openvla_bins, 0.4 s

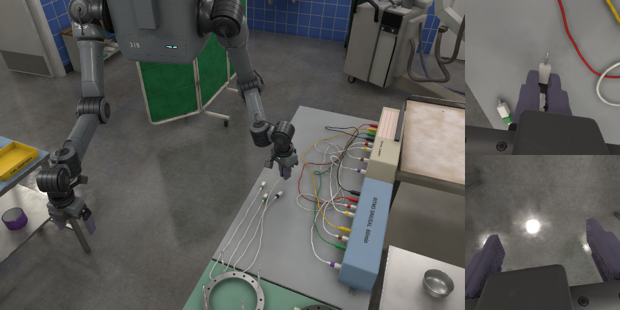R -494 229 1141, 3 76 65, -98 -10 16, 94. L 201 73 1365, 14 70 70, 59 51 -63, 11. Base. Camera 996, -3 -76 -65

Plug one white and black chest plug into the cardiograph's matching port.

128 128 128 128 128 128 255 181 112 133 131 171 164 1 128 128 128
